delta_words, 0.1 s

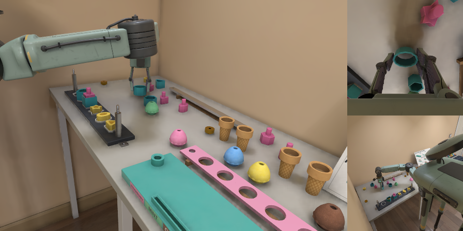R -129 324 1020, 0 100 0, 98 0 17, 54. Base. Camera 370, 2 41 91, 100 -6 0

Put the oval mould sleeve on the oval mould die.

R left 3 up 30 near 13 ccw 1 close 9 B500500500
